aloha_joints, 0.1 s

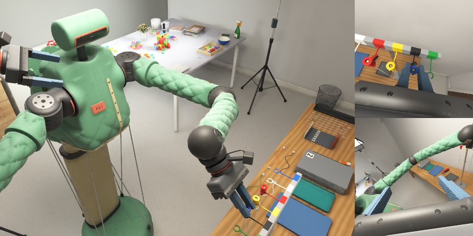R joints 71 65 8 137 -55 83 37, 347 -290 1696, 46 80 -39, 81 -55 -18, 110. L joints 89 4 -68 79 -137 92 61, 936 -210 1441, 69 -4 -72, -6 -100 0, 18. Torso joints 865. Camera 1033 -656 2061, -46 64 -61, 81 58 0
[1.557, 0.066, -1.187, 1.376, -2.384, 1.609, 1.069, 0.16, 1.234, 1.134, 0.138, 2.390, -0.958, 1.441, 0.643, 1.00, 0.865]

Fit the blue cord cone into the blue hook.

[1.566, 0.067, -1.182, 1.380, -2.376, 1.618, 1.069, 0.10, 1.235, 1.134, 0.135, 2.390, -0.959, 1.440, 0.643, 1.00, 0.865]
